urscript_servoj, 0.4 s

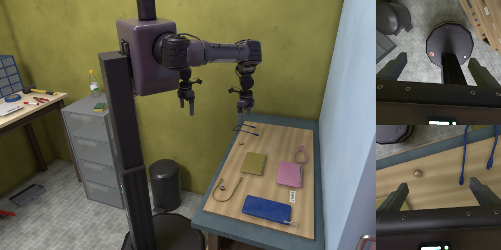R joints 84 6 -115 64 -64 5 29, 531 -34 996, 0 0 -100, 85 52 0, 110. L joints -32 2 -12 136 -19 -105 29, 272 145 1041, 0 0 -100, 0 -100 0, 110. Torso joints 945. Base. Camera -287 -1071 1650, 37 80 -47, 90 -44 -4
servoj([1.4628, 0.1087, -2.0113, 1.1255, -1.1128, 0.0870, 0.5116]) # right
rq_move(0) # right
servoj([-0.5566, 0.0343, -0.2117, 2.3729, -0.3256, -1.8324, 0.5133]) # left
rq_move(0) # left
set_torso([0.945])
set_base([0.000, 0.000, 0.0000])

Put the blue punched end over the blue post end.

servoj([1.4644, 0.1138, -2.0097, 1.1354, -1.1126, 0.0829, 0.5152]) # right
servoj([-0.5604, 0.0383, -0.2149, 2.3763, -0.3266, -1.8308, 0.5187]) # left
set_base([0.065, 0.028, -0.0468])
